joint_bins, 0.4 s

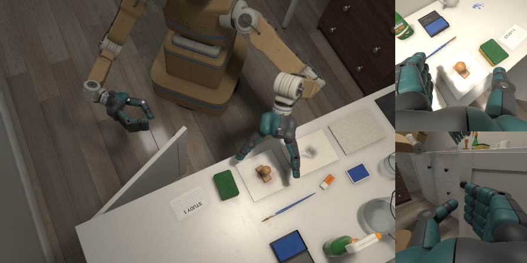R joints 44 28 96 104 -72 30, 633 -36 657, 12 99 -7, 99 -12 0, 15, tips 0 -21 180, 43 19 183, 14 19 183, -14 19 183, -43 19 183. L joints 73 77 97 61 -103 115, 703 472 897, 69 13 -72, 14 -99 -4, 156, tips 0 97 180, 43 -93 183, 14 -93 183, -14 -93 183, -43 -93 183. Torso joints 97. Camera 1106 322 2057, -33 -9 -94, -34 94 3

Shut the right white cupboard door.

132 125 125 124 127 129 25 128 128 128 128 128 128 128 128 128 128 128 128 128 128 128 128 130 129 130 127 129 255 128 128 128 128 128 128 128 128 128 128 128 128 128 128 128 128
